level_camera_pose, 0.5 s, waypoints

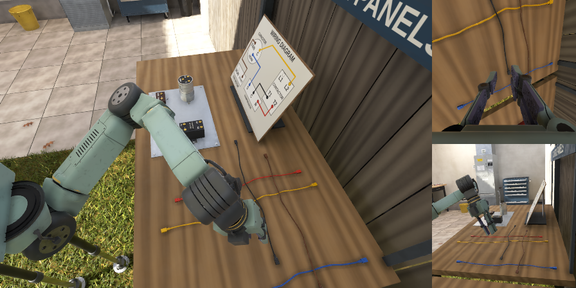R 90 553 161, 41 91 3, 91 -41 -4, 28. Base. Camera 1522, 0 79 62, 100 1 0
R522638290541591503591459496028 B500500500

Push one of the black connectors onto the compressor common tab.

R537646282527596498593474525028
